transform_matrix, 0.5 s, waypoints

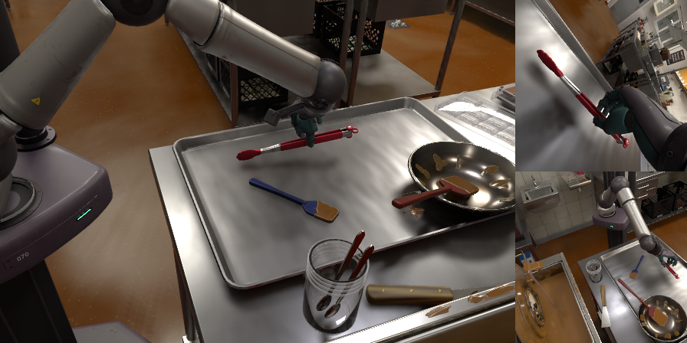R 363 540 46, 17 26 -95, -82 57 1, 7, tips 18 42 124, 22 64 123, 6 62 119, -12 76 122, -28 78 109. Camera 729 -242 611, -43 67 -61, 84 55 1
matrix: -0.551 -0.818 0.166 0.363 -0.777 0.575 0.256 0.540 -0.305 0.012 -0.952 0.046; gripper: 0.007; thumb: 0.018 0.042 0.124; index: 0.022 0.064 0.123; middle: 0.006 0.062 0.119; ring: -0.012 0.076 0.122; little: -0.028 0.078 0.109

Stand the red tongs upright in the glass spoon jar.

matrix: -0.721 -0.465 0.514 0.480 -0.407 0.884 0.228 0.485 -0.561 -0.045 -0.827 0.150; gripper: 0.000; thumb: 0.020 0.068 0.111; index: 0.021 0.051 0.118; middle: 0.005 0.051 0.113; little: -0.028 0.077 0.109
